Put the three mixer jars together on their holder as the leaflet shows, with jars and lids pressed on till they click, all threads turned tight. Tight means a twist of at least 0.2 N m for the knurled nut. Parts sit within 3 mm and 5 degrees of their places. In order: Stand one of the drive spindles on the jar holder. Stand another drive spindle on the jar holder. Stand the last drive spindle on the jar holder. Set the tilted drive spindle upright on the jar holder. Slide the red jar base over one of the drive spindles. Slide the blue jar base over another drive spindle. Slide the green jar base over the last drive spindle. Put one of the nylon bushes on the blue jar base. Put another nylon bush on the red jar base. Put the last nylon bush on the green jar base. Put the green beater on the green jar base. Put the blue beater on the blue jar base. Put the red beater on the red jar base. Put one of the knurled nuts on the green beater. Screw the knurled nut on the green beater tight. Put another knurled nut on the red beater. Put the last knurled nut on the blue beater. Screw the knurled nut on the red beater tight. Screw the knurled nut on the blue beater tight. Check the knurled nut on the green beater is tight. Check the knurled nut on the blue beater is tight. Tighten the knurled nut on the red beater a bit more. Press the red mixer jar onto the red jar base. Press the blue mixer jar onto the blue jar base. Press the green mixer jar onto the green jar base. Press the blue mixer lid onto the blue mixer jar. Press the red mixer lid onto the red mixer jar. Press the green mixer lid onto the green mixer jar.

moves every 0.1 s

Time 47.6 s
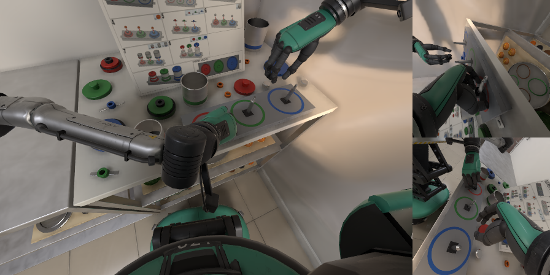C559 R551558332500600500403500477024t515528624i524566625m507566625r490540566l479539560e613513268 L503578300475577559408500460014t517474607i517433608m506456574r490459566l479461560e410535280

L500500498500501500500t500495500i500505500
hold
Li501505500
Li501505500
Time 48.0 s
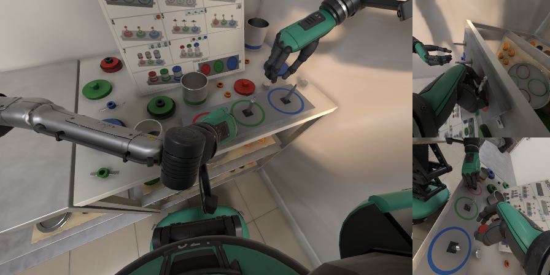C559 R551558332500600500403500477024t515528624i524566625m507566625r490540566l479539560e613513268 L504578300475577559408500461008t517469607i518436608m506456574r490459566l479461560e410535280

L499500500t500498500i500501500
Lt500498500i500500499
Lt500497500
Lt500497500
